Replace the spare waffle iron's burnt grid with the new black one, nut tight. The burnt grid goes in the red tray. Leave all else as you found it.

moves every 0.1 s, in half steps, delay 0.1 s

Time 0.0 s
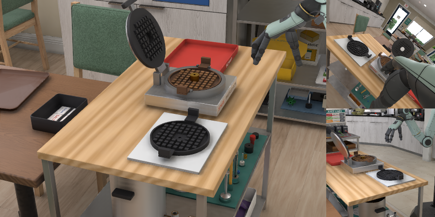C528 R589680664500600500402500521115t519487648i527625649m505626650r484626645e657690625

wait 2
Ri501500500m501500500r500488501
Ri502500500m502500500r500451492
Ri503500500m502500500r502430465
Rm502500500r503442438
Rr503474446
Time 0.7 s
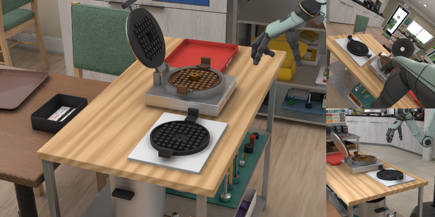C528 R589680664500600500402500521115t519487648i530625649m507626650r484561623e657690625

hold
Rr500500492
hold
hold
R500502500e507494493
Re515486484
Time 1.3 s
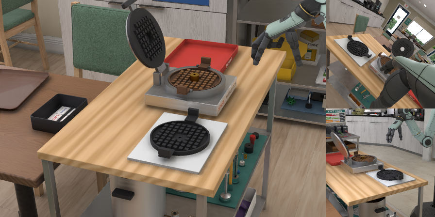C528 R589680664500600500402500521115t519487647i530625649m508626650r486548580e657690625

Re519478480
Re522476477
Re522474477
Re521474478
R500500500e518476481
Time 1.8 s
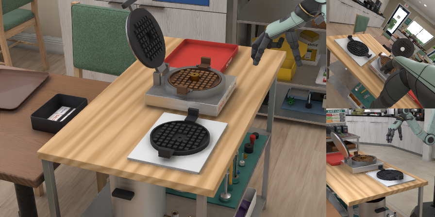C528 R589680664500600500402500521115t519487647i530625649m508626650r486548580e662685620

Re514480486
R500498500
hold
hold
hold
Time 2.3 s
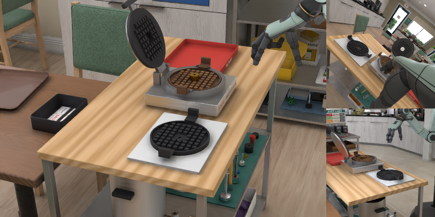C528 R589680664500600500402500521115t519487647i530625649m508626650r486548580e664681617

hold
B503500496
B511500487
B520500474
B529499463
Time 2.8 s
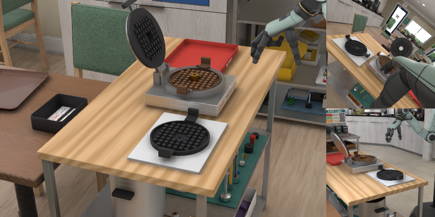C528 R588680667500600501403500523115t519487647i530625649m508626650r486548580e663681618

R496504504 B536498453
B542498447
B545498444
B547498442
B547497441
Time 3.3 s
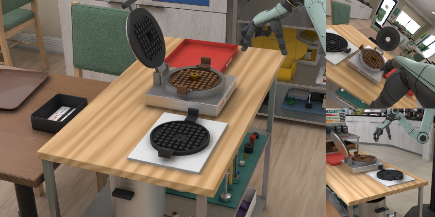C528 R582680694500600500409500542115t519487647i530625649m508626650r486548580e647681630

B544498444
B539498451
B533498458
B526499468
B516499482
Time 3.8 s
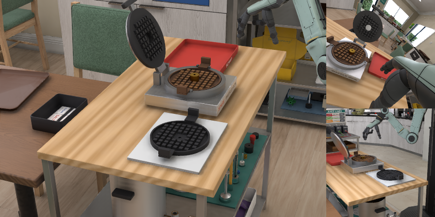C528 R582680722500600500419500558115t519487647i530625649m508626650r486548580e633681647

R500498497 B507500492
hold
hold
R500498497
hold
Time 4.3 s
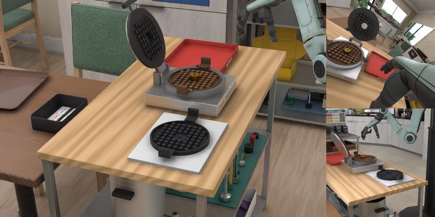C528 R582680724500600500420500560115t519487647i530625649m508626650r486548580e630681650

hold
R500500500
hold
hold
hold
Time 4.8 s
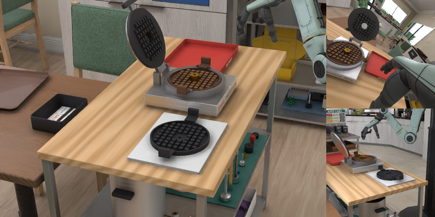C528 R582680724500600500420500560115t519487647i530625649m508626650r486548580e630681650

R474500484502506507500t500501501i500496501m500499500
R447502466503512517500t500505501i500493501m500495500
R424504449506514522500t500508501i500490500m500492500
R412506441508518527500t500510501i500490500m500490500
R414508442508518527500t500510501i500490500m500490500
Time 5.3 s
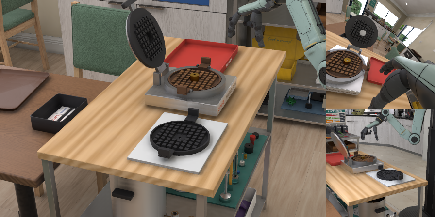C528 R566681715485599505429486569102t519494648i530613650m508618650r486548580e634682637

R422512448509516525500i500490500m500489500
R427516452508516524500t500504499i500490500m500489500
R428518453508514524500t500503498i500490500m500489500
R430518452509514522500t500506499i500495500m500489500
R431520453510514521500t500509500i500495500m500495500
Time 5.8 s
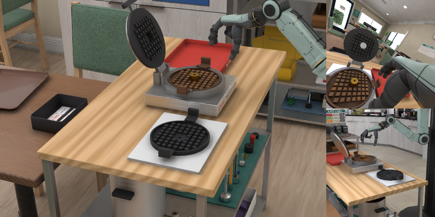C528 R546684703468594514443469576078t519504649i530599650m508602650r486548580e642682627

R431522456510514521500t500510500i500496500m500495500
R443520462507510518500t500505500i501500500m500499500
R458514471506506514500t500507499i500496499m500494499r500500498
R478510485t500499500i500499500m500499500r500500499
R493504496t500502500m500499500
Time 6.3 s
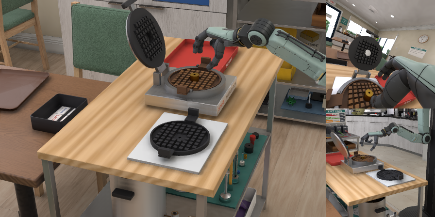C528 R531689694457587525456456578059t520516648i531594650m508594649r486548579e648682627

Rt500505500i500498500m500498500
R500500500500500500500t501519498i499491499m500492498r500501498
Rt500501500i500501500m500501500r500500501
Ri500503501r500500501
hold
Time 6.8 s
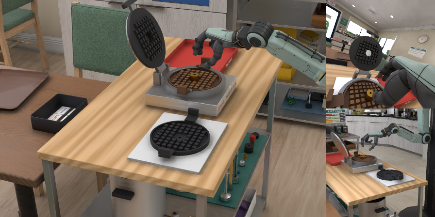C528 R531689693457586525457455578053t520521648i530593650m508593649r487548579e648682628

Rt500497500i500501500
hold
hold
R494506503493510493500t500502500i500499500m500499500
R487512507486518486500t500505500i500495500m500496500
R482518510480526478500t500505500m500495500
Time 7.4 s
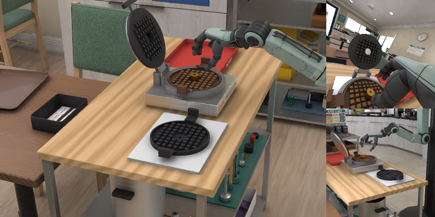C528 R530690694461589524459460582056t520519649i530593650m508594650r487548580e646682629

R479520513475530474500t500505500i500495500m500495500
R478520512474532472500i500498500m500499500
R480522512474532472500t501513498i500493499m500494499r500500498
R483518512478530474500t500501500i501500500m500499500r500500501
R485514510483524478500i500501500r500500501
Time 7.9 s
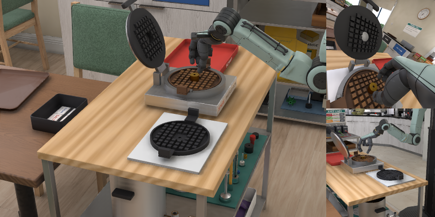C528 R526697697490599508482490598036t520530648i531585650m508586649r487548579e615680639

R489512506485518483500r500500501
R493510504488512489500i500501500
R497504503494506494500
hold
hold
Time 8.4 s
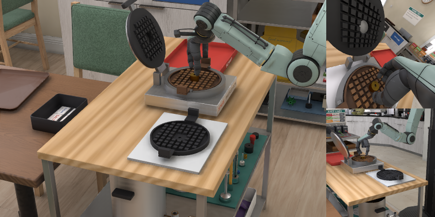C528 R524699698500600500491500600043t519525649i531588650m508588649r487548580e606677643

hold
hold
R497508506
R495518509
R496524507
R497524506
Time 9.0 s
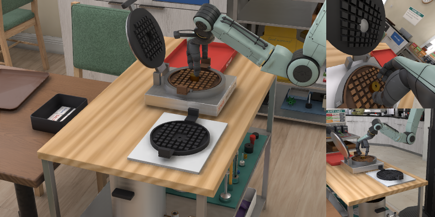C528 R524701699500600500491500600043t519525649i531588650m508588649r487548580e606677643

R499522501
R500518500
R500514500
R500510500
hold
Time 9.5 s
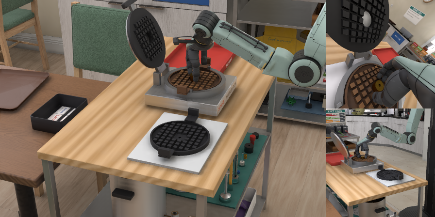C528 R523707699500600500491500600044t519525649i531588650m508588649r487548580e607678642

hold
R500502500t500503500i500497500m500497500
R500498500t500507500i500493500m500494500
Rt500510500i500490500m500491500
R500496500501502499500t500511500i500489500m500490500
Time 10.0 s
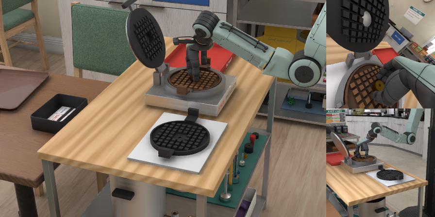C528 R523706699500600500491500600035t519530649i531583650m508583650r487548580e607678642

Rt501505499i499498499m500498499
R501498501500498500500t502520493i499494497m500494496r500500497
R501498501500486500500t504534486i498486494m499488493r500500496
R500498503500474500500t504537484i498483494m499486493
R500496503499458501500t504538484i497481494m499484494r500500497
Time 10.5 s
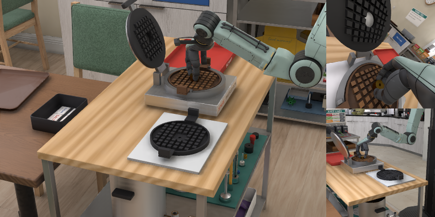C528 R523707699501600500485500599023t520535648i531577649m507577647r487549577e608678642

R500496506499444501500r500500497
R500496506501436501500r500500497
R500496503501432501500t503538484r500501497
R500498503499432501500r500501497
R500498503499432501500
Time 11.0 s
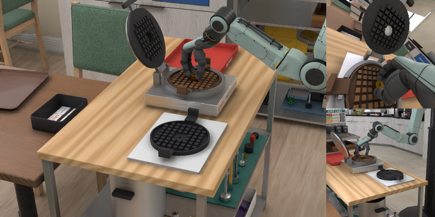C528 R523706699501600500430501571022t520535648i530576649m507576648r487549572e618680642

R500498503500432503500r500501497
R499498504500438503500
R499496504500446500500
R499496504500466500500r500501498
hold
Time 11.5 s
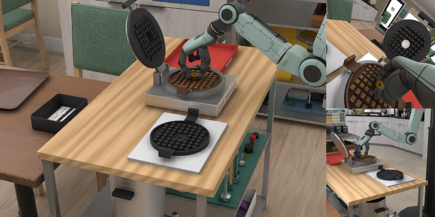C528 R523706699500600500404500529022t520535648i530576649m507576648r486550569e618680646

hold
R500500500
hold
hold
hold
R500498503500498500500t502533487i498483494m500487495
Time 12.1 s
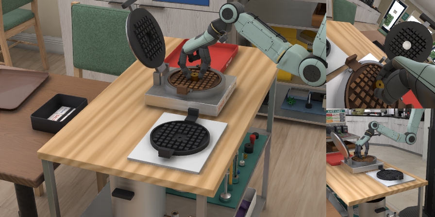C528 R524706699500600500404500527022t519536648i530577649m507576648r486551567e618680647

R499498504t501516496i499492498m500494498
R499496504t500499500i499500500m500499500
R500496506i500501500m500501500
R500498506i500501500
R503498511t499501500i500501500m500501500
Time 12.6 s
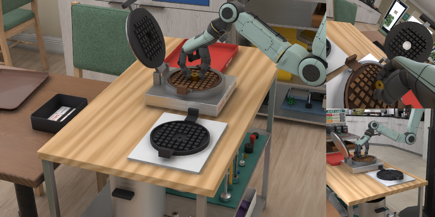C528 R523706699500600500403500526026t520532648i530578649m507577648r486551567e618680647

R509498534t499500500i500502500m500503500
R517500549t499498499i500503499m500504500
R530500521i500503499m500502500
R538500478t500496500i500502500m501502501r500498505
R517500433t500498501m501502501r500499506
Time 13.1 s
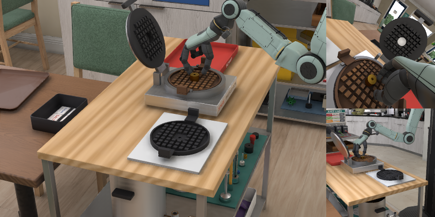C528 R527706706500600500403500526031t519531648i530582649m507581648r486551567e618679649

R487500404i501495500r500499506
R461504405i502484499r500499505
R447506428i500484498m502491498
R450500491i500497500m501489498
R463500550i500502500m501498500r500500502
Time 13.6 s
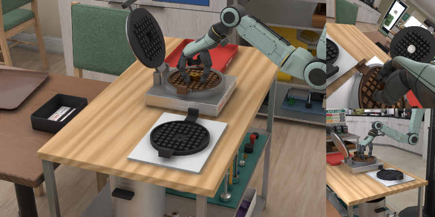C528 R520706688500600501403500526033t519529649i531580649m507583649r487549576e618680644

R489502589m501501501r500500503
R516500599i500502500
R544498581
R558500561t484512499m500501500
R554504504t495507499
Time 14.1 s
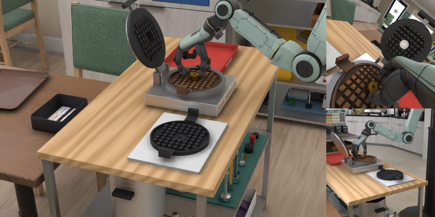C528 R522705706500600500404500526040t523524649i531583650m508582650r487549579e614678652

R537502450t499501500r500500501
R509498412
R481498399
R457504401i502487499
R447506428i500485498m502492498
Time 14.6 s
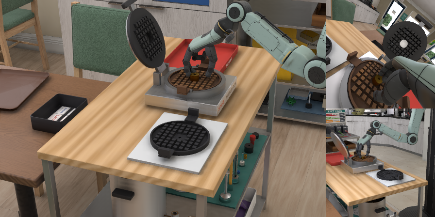C528 R526705695499600501404499528043t519529649i531588650m507594652r487549580e622681643

R449500493i500497500m501491498
R460498550i501501500m500498500
R489502589
R519502599m500501500
R546500582
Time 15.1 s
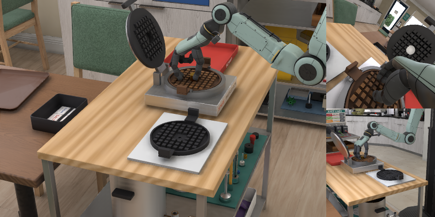C528 R517706698500600499403500526037t528527649i531583650m508583650r487549580e614678648

R559500562t483510499
R552502506t494507498
R537502452t499502499
R509500412
R482498397t501499501
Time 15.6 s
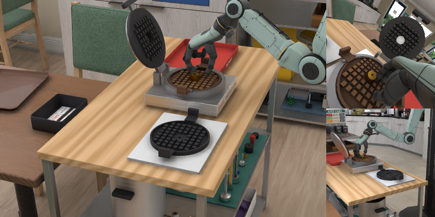C528 R530706706499600500403499526035t519530648i531584650m508583650r487549580e620680648

R457502401i503487499
R446506429i500485498m501491498
R449500493i500497500m500491498
R460498550i500501500m500498500
R489500589m501500500
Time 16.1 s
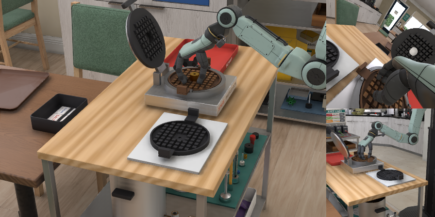C528 R518706691500600501403500526034t520529649i531582650m508583649r487549580e615679646

R519502599
R546500582m500501500
R559500562t482510499
R554502507t492507498
R539502454t498502499
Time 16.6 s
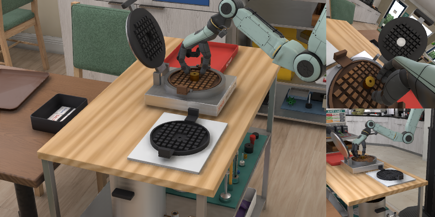C528 R526705709500600500403500526037t521528649i531583650m508583650r487549580e616678652

R509500412
R481498396t501499500
R457504401i503487499
R446506429i500485498m502491498
R449500493i500497499m501491498
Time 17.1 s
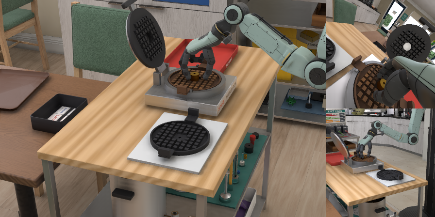C528 R525706692500600501404499527040t519529648i531585650m508591651r487549580e622681642

R463498550i500501500m500498500
R489500589
R518500600
R546500582m500501500
R559500562t484511500
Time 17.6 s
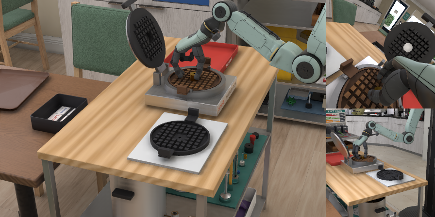C528 R519706702501600499403501526045t536518649i531583650m508583650r487549580e613678650

R552502506t494507499
R539502451t499502500
R509500412
R481498399t501499500
R455504402i502487499
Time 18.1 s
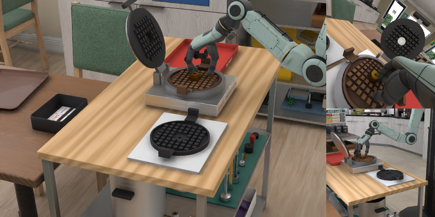C528 R529705700499600501404498528043t519529648i529599651m507585650r487549580e622681644

R446506429i500484498m502491498
R449500493i500497499m501490498
R461498549i501501500m500498500
R489500589
R518502600
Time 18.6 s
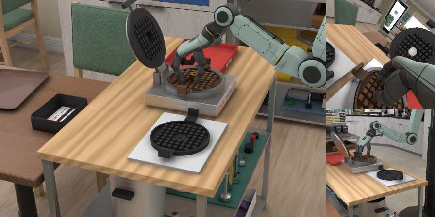C528 R517706693500600501403500526034t519529648i531582649m508582649r487549580e615679646

R546500582m500501500
R558500561t484512499
R552502506t494507499
R539502451t499502500
R511500411
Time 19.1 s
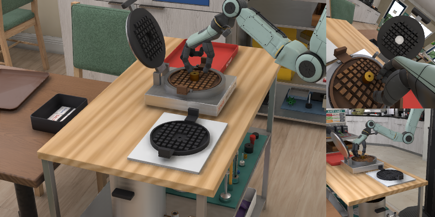C528 R528706709499600500403499526035t519529648i531583650m508583650r487549580e618679650

R481498399t501499500
R455504402i502487498
R448508430i500486498
R449500495i500497500m501492499
R461498549i501501501m500498500
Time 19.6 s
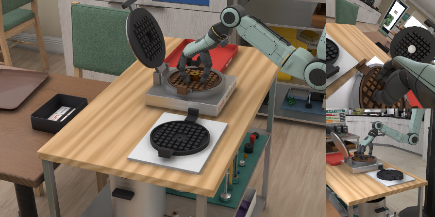C528 R522706688500600501404500526035t519529648i530582649m508585650r487549580e620681642

R489500564
R514500552i500501500m500501500
R530498526
R534500508t490503500
R521502504t492505500
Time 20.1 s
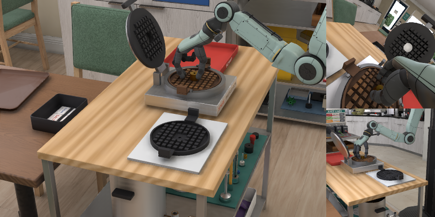C528 R521705699500600500403500526039t524525649i531583650m508583650r487549580e615679648

R506502500t498502500
Rt501500500
R500500497
hold
hold
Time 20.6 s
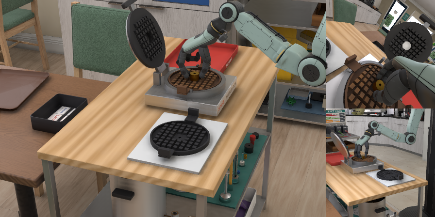C528 R523706699500600500403500526035t519529649i531583650m508583650r487549580e618680647

Rt500504500i500497500m500496500
Rt500505500i500495500m500495500
R499500499500498500500t500505500i500495500m500495500
Rt500499500i500495500m500495500
Rt501508498i499497499m500497499r500500499
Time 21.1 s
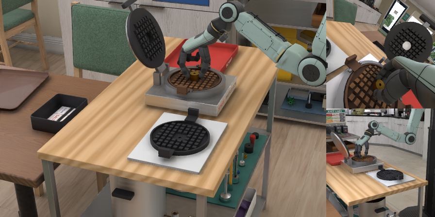C528 R523706699500600500403500525027t519532649i531578650m508579650r487549580e617680647

R500500500500498500500t503524493i498490497m499490496r500500497
R500500500500482500500t504538485i498485494m499485492r500500496
R500498500500462500500t504537485i498483494m499484492
R499498501500444500500t504536486i498482494m500483493r500500497
R499498501500430500500t505534487i497483494r500500497
